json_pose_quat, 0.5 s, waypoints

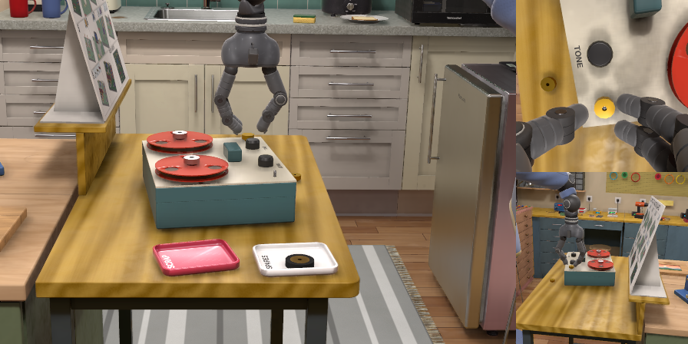R 674 -167 118, 0 0 -100, 98 20 0, 28, tips 0 -26 177, 15 24 178, -15 24 178. Base. Camera 355 1443 512, 18 -94 -29, -98 -19 2
{"arm": {"position": [0.674, -0.167, 0.118], "rotation": [0.002, -0.633, -0.774, 0.000], "gripper": 0.028, "thumb": [0.000, -0.026, 0.177], "index": [0.015, 0.024, 0.178], "middle": [-0.015, 0.024, 0.178]}, "base": [0.000, 0.000, 0.000]}

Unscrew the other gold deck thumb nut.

{"arm": {"position": [0.674, -0.166, 0.103], "rotation": [-0.001, -0.633, -0.774, 0.001], "gripper": 0.024, "thumb": [0.000, -0.024, 0.177], "index": [0.015, 0.022, 0.178], "middle": [-0.015, 0.023, 0.179]}}
